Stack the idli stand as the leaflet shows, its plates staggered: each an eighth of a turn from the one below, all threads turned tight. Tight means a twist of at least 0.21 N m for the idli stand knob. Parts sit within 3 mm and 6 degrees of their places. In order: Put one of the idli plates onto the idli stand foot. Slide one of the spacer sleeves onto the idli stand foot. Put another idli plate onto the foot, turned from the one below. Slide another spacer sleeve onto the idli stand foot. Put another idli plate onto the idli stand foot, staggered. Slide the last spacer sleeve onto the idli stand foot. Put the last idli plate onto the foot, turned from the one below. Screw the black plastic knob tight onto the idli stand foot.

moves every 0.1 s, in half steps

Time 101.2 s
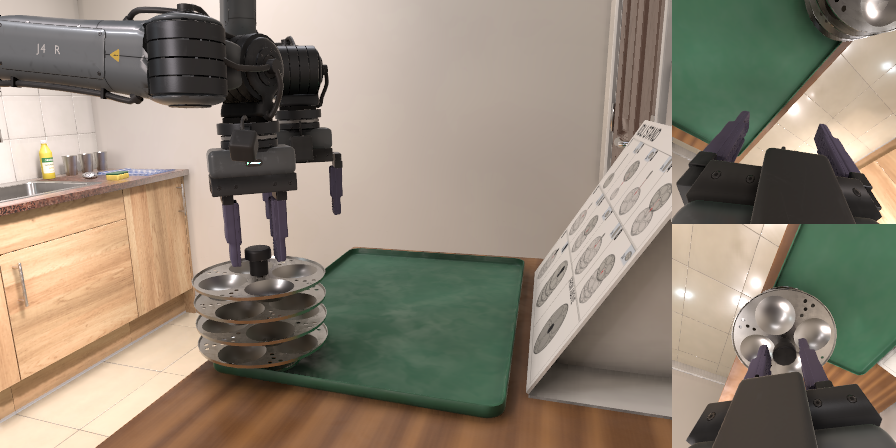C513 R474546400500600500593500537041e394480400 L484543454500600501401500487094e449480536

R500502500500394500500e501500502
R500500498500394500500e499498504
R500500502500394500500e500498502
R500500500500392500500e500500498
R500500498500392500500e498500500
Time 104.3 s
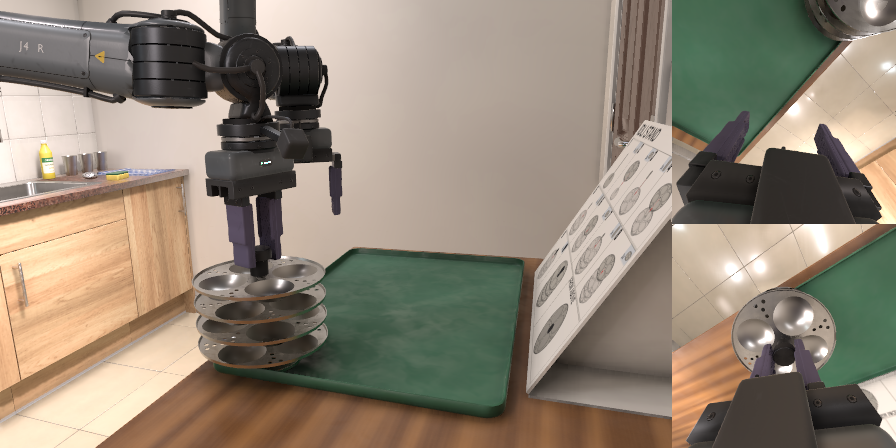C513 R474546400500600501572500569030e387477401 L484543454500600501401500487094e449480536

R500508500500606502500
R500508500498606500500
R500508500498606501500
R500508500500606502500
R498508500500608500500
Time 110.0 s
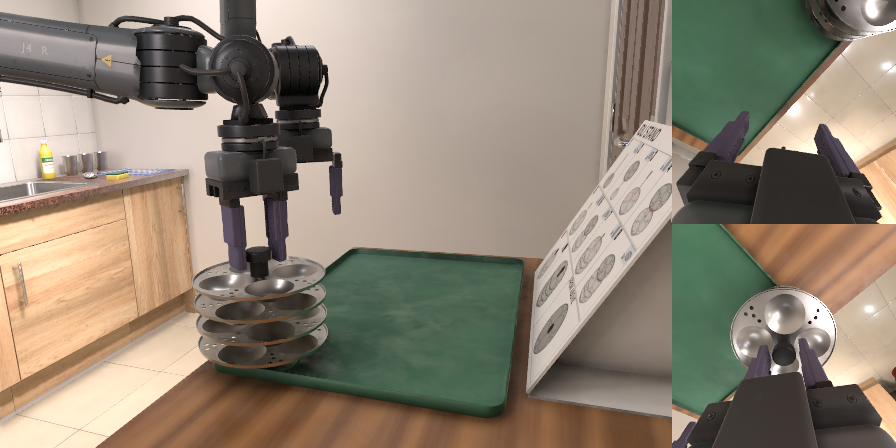C513 R474546400500600500424500435041e384477400 L484543454500600501401500487094e449480536

R500500500500394500500
R500500500500394500500
R502500500502396500500
R500500500502394500500
R500500500500394500500
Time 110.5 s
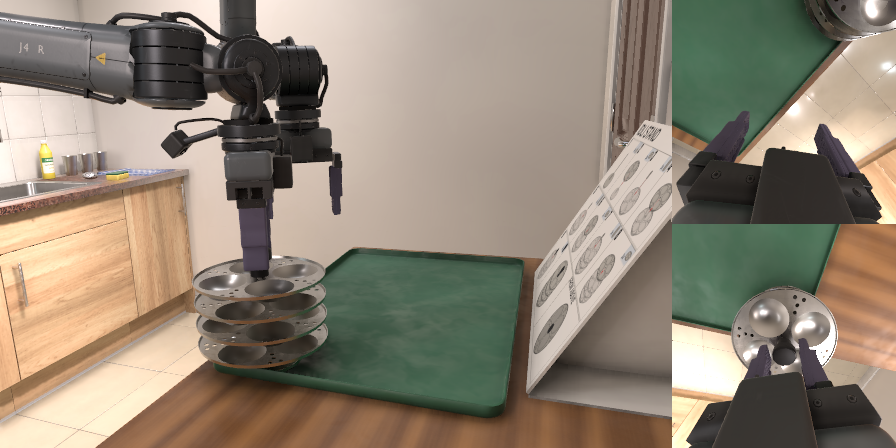C513 R474546400500600500517500401041e387477401 L484543454500600501401500487094e449480536

R500500500500394500500
R500500500500394500500
R500500502500394500500e529510499
R500500498500394500500
R502500499502394500500
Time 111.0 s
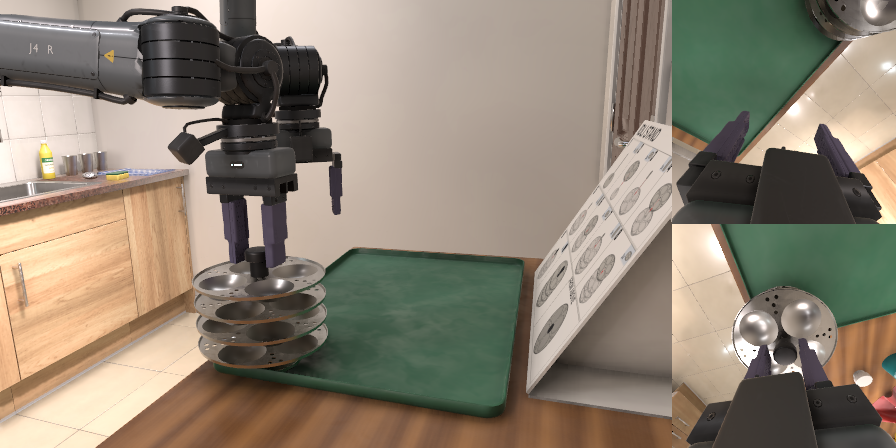C513 R474546400500600500593500464041e393480399 L484543454500600501401500487094e449480536

R500500502502394500500e516502504
R500502502500394500500e500498498
R498502500500394500500e498500500
R500500500500394500500e501500502
R500500500500394500500e500500500
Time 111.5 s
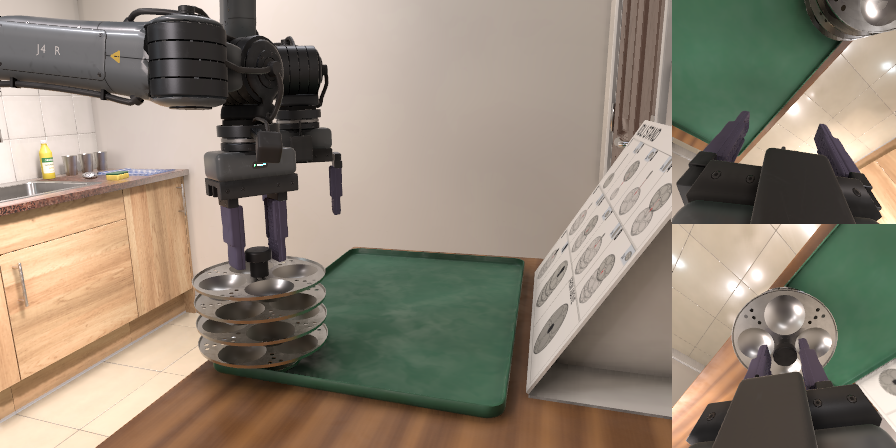C513 R474546400500600500579500562041e395480400 L484543454500600501401500487094e449480536

R500500500500394500500e498500500
R500500500500394500500e498500500
R500500500500392500500e500500498
R500500500500392500500e500500498
R500500500500394498500e503498497
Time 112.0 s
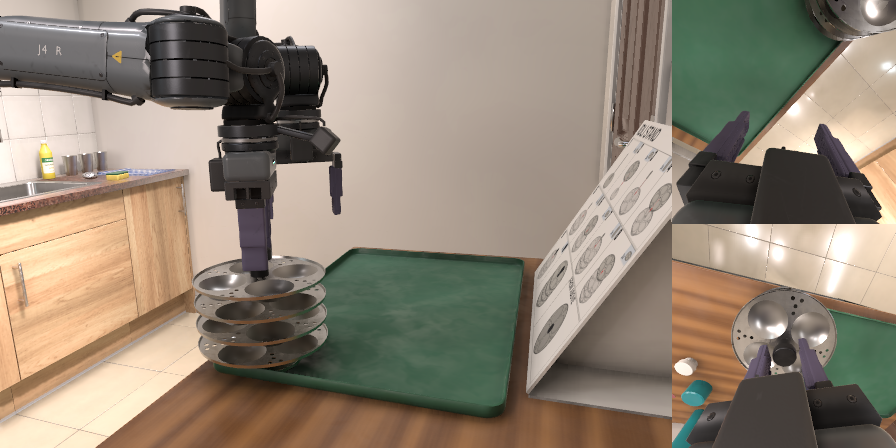C513 R474546400499600500487500599041e395480400 L484543454500600501401500487094e449480536

R500500500502394499500e509502498
R500500500500392500500e512502501
R500500500500400500500
R500500500500440500500
R502500499500480500500
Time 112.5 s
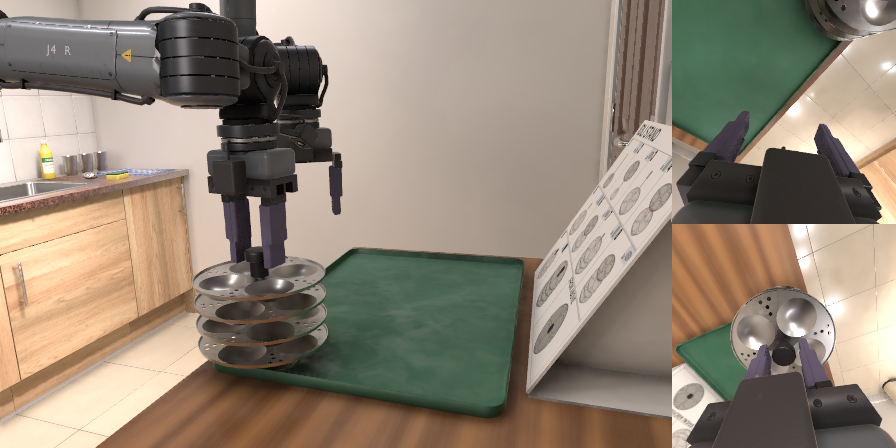C513 R474546400500600500415500553041e398481398 L484543454500600501401500487094e449480536

hold
R498500501500502500460
hold
R500500500
hold
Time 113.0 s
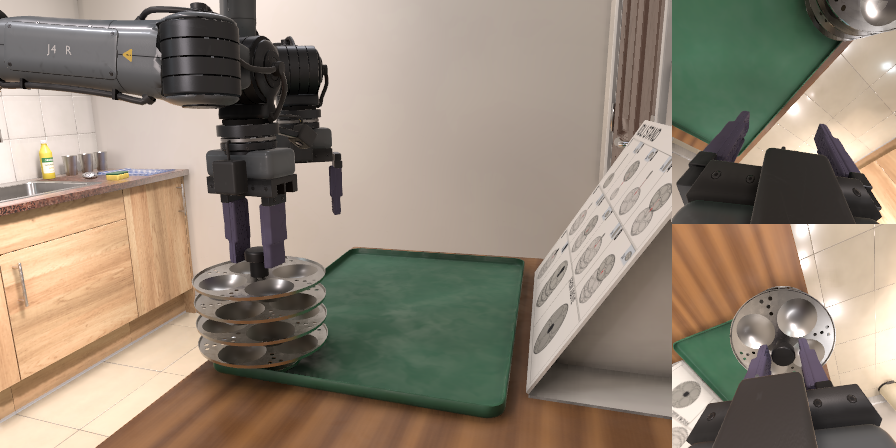C513 R474546400500600500415500552041e398481398 L484543454500600501401500487094e449480536

hold
hold
hold
hold
R500504500
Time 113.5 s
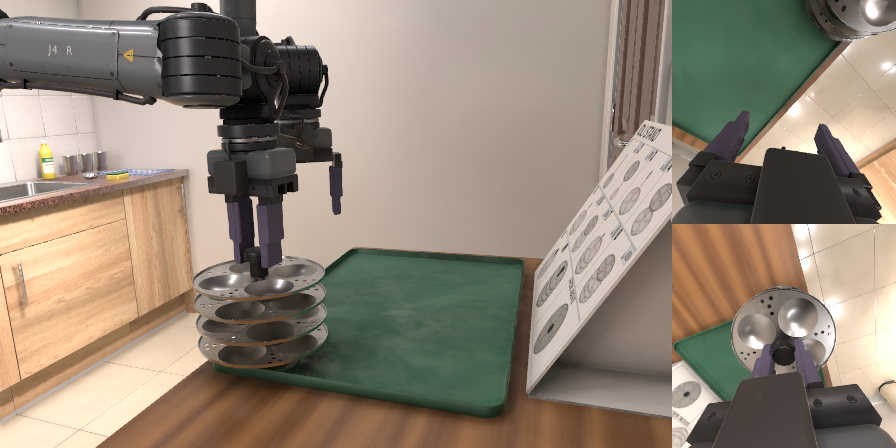C513 R474546400500600500415500552030e398481398 L484543454500600501401500487094e449480536

R500508500500508500500
R500508500500546500500
R498508500500586500500
R498508500500604500500
R500508500500608502500
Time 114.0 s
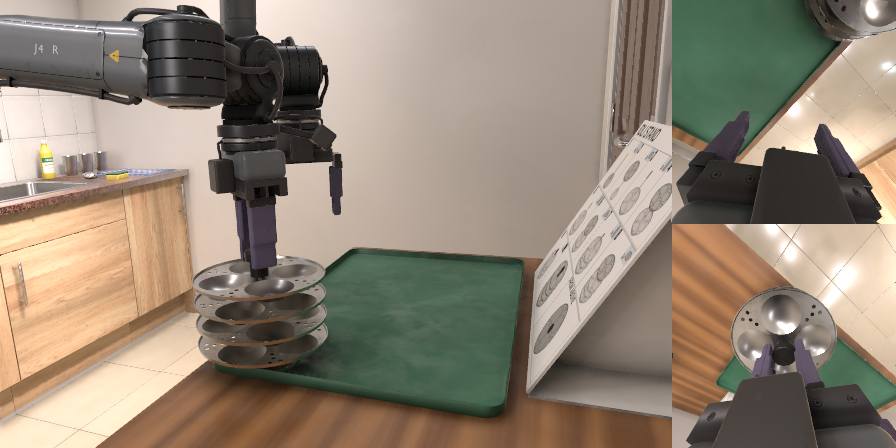C513 R474546400500600500463500593030e394480399 L484543454500600501401500487094e449480536

R500508500500608502500
R500508500500610500500
R500508500500610500500
R500508500500608500500
R500508500500608500500
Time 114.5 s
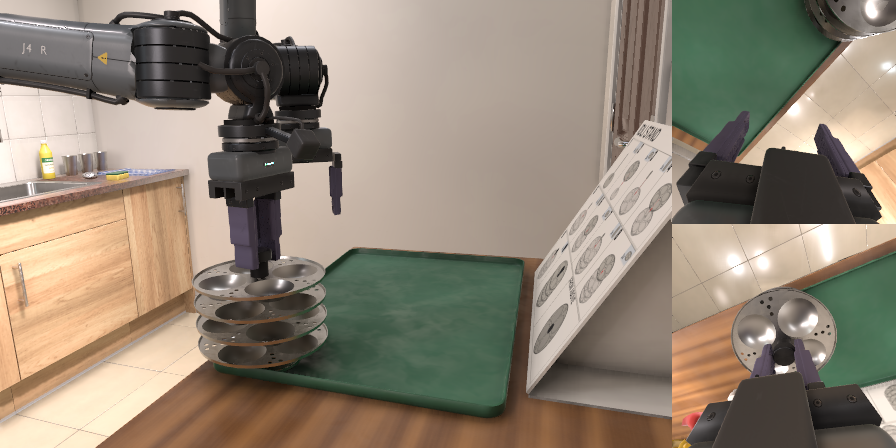C513 R474546400499600500561500579030e388478401 L484543454500600501401500487094e449480536

R500508500500608500500
R500508500500610500500
R500508500500610500500
R500508500500608500500
R500508500500608502500
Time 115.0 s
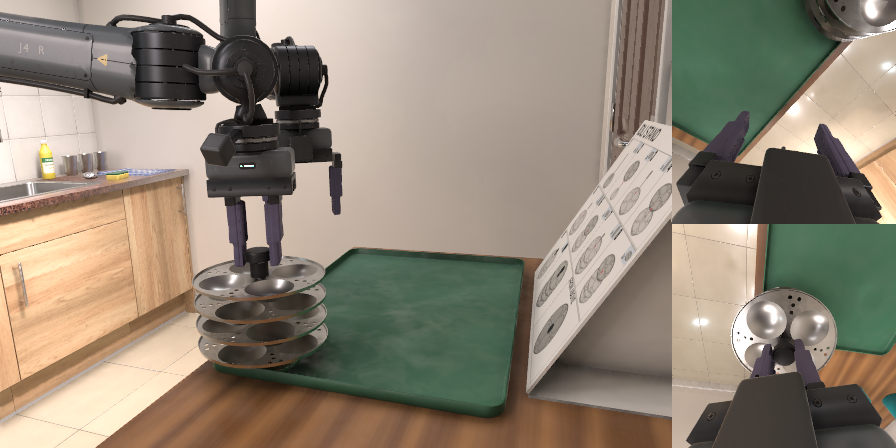C513 R474546400500600500599500487030e385477400 L484543454500600501401500487094e449480536

R500508500500608502500
R498508500500608500500
R498508500500610500500
R500508500500608502500
R500508500500608502500
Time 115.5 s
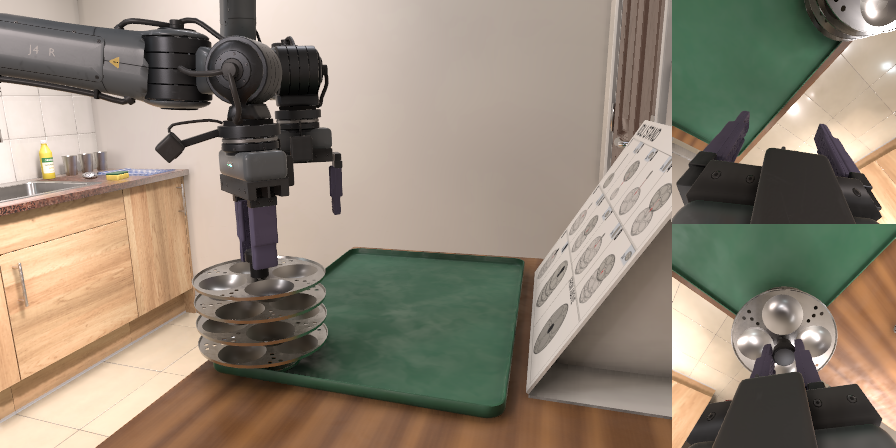C513 R474546400500600500540500408030e385477399 L484543454500600501401500487094e449480536

R498508500500608500500
R498508500500608500500
R500506500500610502500e523508508
R500506500500610502500
R498506500500608500500
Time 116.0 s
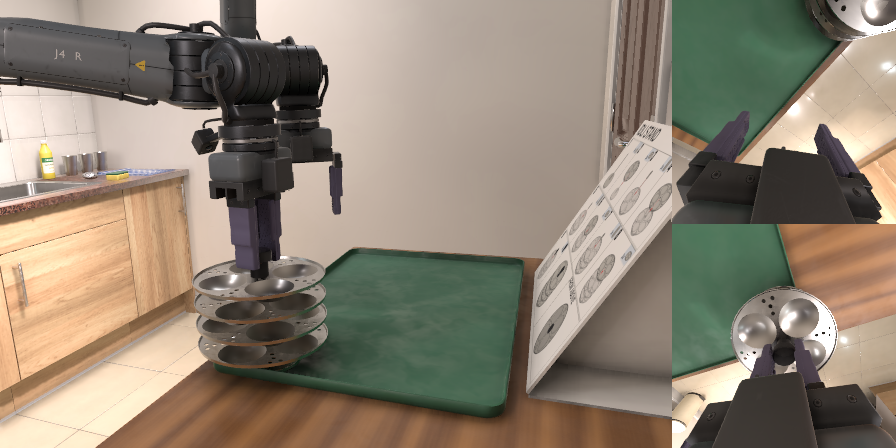C513 R474546400500600500441500419030e389478399 L484543454500600501401500487094e449480536

R498506500500608500500
R500506500500608500500
R500506500500610500500
R500506500500610500500e515506516
R500506500500608500500e501502513
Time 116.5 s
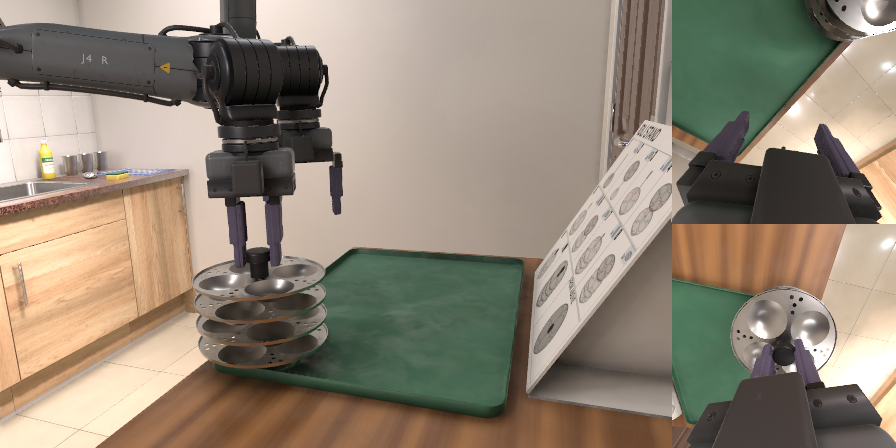C513 R474546400500600500400500510030e395480401 L484543454500600501401500487094e449480536

R498506500500608500500e499500512
R498506500500608500500e499498512
R500506500500610500500e501500513
R500506500500610500500e501498513
R500506500500608502500e499498512
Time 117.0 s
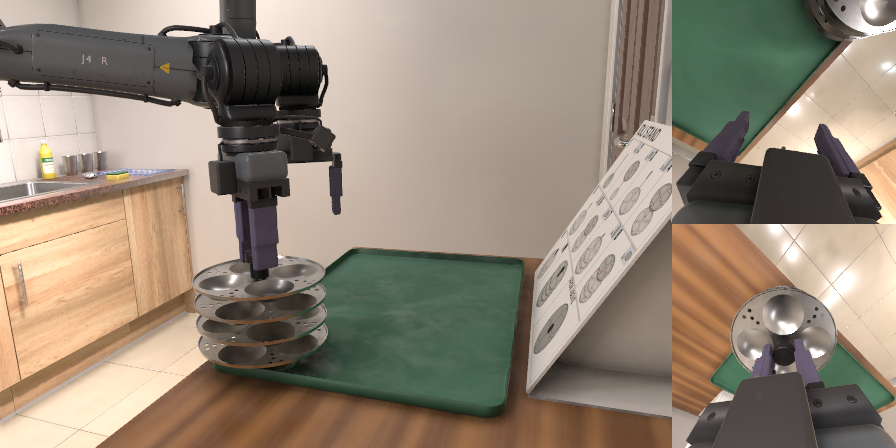C513 R474546400500600500458500591030e395480401 L484543454500600501401500487094e449480536

R500506500500608502500e500498510
R500506500500608500500e500500510
R498506500500608500500e503502511
R500506500500608500500e506502516
R500506500500610500500
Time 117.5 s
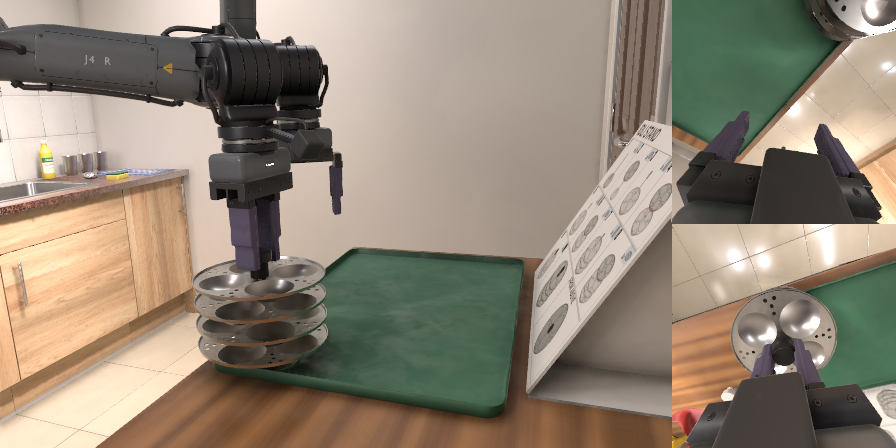C513 R474546400500600500556500583030e395480401 L484543454500600501401500487094e449480536

R500504500500602500500e513502522
R500502500500562502500
R498500500500522500511
hold
Re497498487
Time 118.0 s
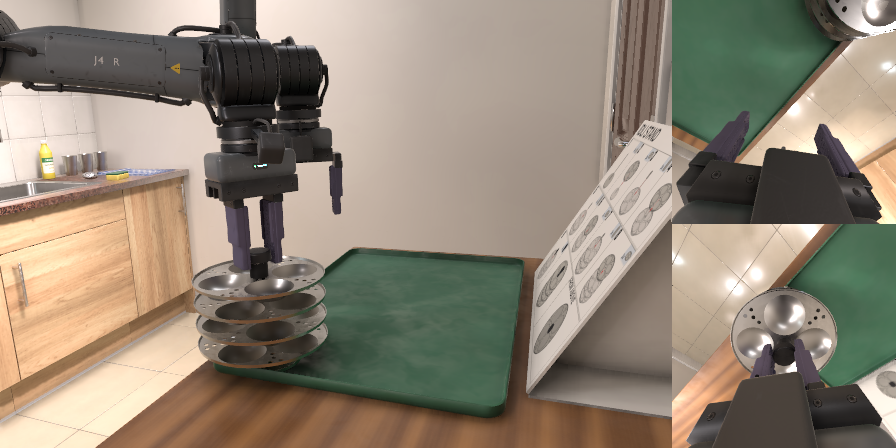C513 R474546401500600500583500556030e397481403 L484543454500600501401500487094e449480536

hold
hold
hold
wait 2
R502500500
R502500500500494500500
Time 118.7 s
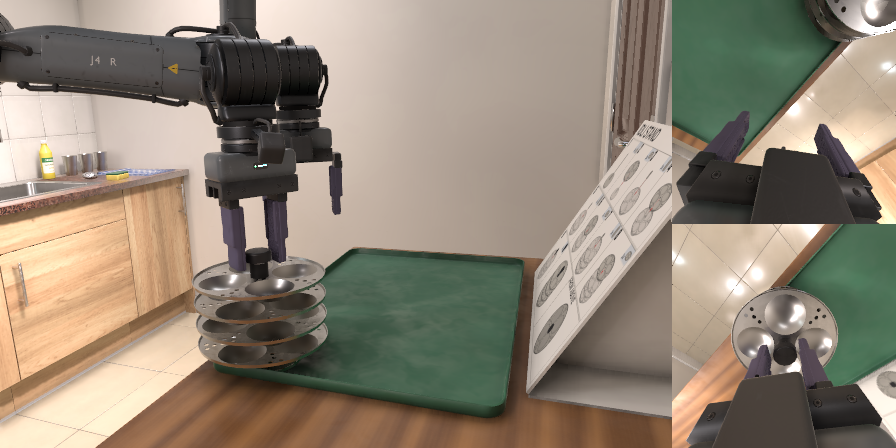C513 R474546400500600500583500556041e397481402 L484543454500600501401500487094e449480536

R502500500500456500500
R500500500500414500500
R498500501500398500500
R500500500500396500500
R500500500500396500500
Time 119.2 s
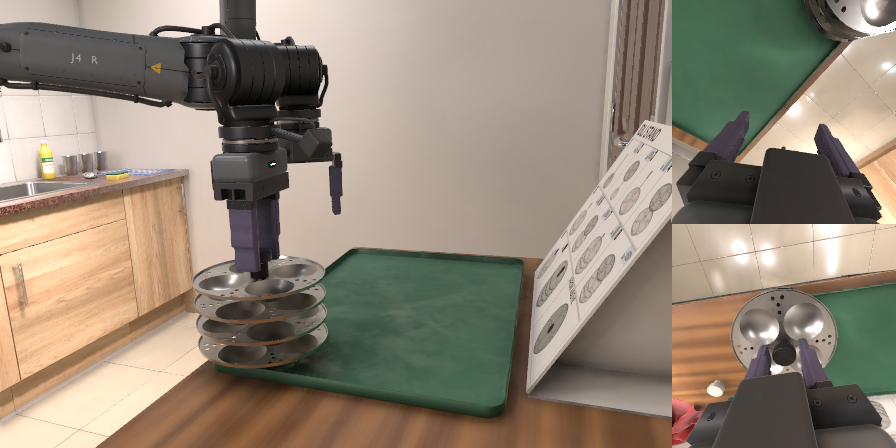C513 R474547400499600500523500597041e392480398 L484543454500600501401500487094e449480536

R500500500502396499500
R500500500502396499500
R500500502500396498500
R500500500500396498500
R500500500500396500500
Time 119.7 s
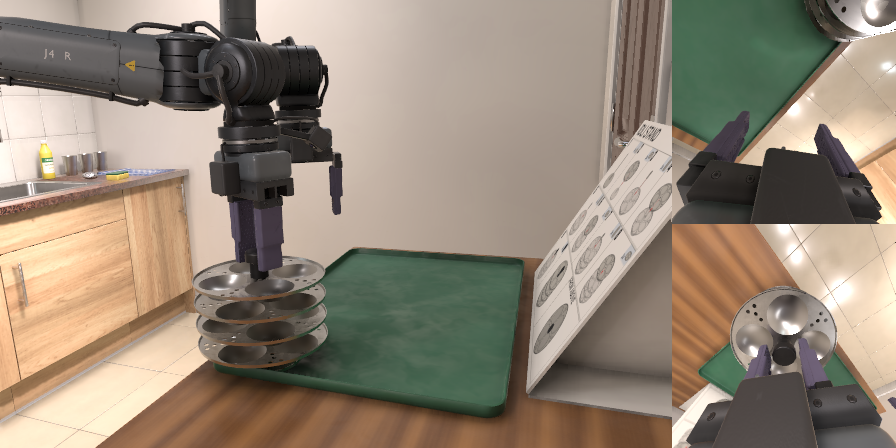C513 R474547400500600500429500570041e387478399 L484543454500600501401500487094e449480536

R500500500500396500500
R500500500502396500500
R500500502502396500500
R500500500500396498500
R500500498500396498500
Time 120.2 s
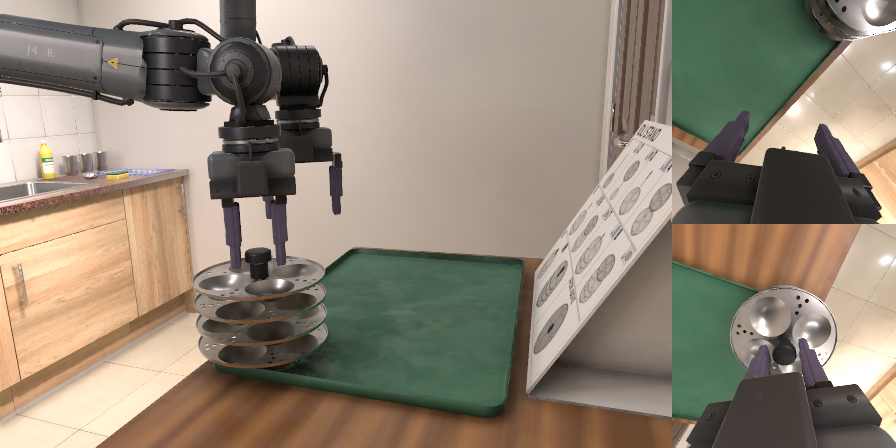C513 R474547400500600500403500476041e385477399 L484543454500600501401500487094e449480536

R500500500500396500500
R501500502500396500500
R500500500500396500500
R500500500502396500500
R500500500502396500500
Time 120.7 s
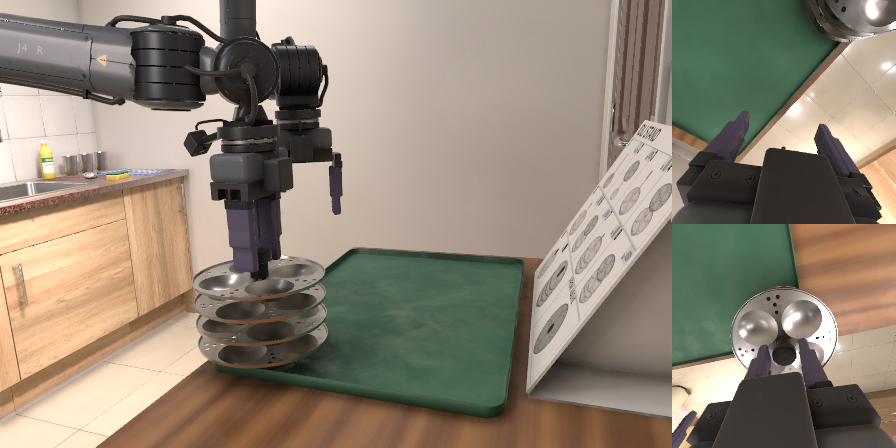C513 R474547400500600500469500405041e385477400 L484543454500600501401500487094e449480536

R502500500500396500500
R500500498500396500500
R500500498500396500500
R500500502500396500500
R500500500500396500500e528508495
